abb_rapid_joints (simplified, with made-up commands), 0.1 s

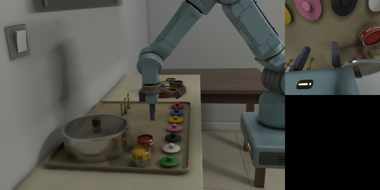R joints -28 33 -11 107 -3 47 -8, 520 166 74, 0 1 -100, -11 99 1, 63. Torso joints 526. Base. Camera 369 1107 457, 18 -94 -30, -98 -18 -5
MoveAbsJ [-27.6,32.9,-10.7,107.4,-2.7,46.9,-7.5], v10, fine, tool0;
g_MoveTo 63.1;
Set_torso [526.3];
Set_base [0.0,0.0,0.0];

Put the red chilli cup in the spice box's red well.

MoveAbsJ [-33.1,35.5,-10.5,102.4,-3.3,49.6,-2.3], v400, fine, tool0;
Set_base [0.1,-0.2,0.0];
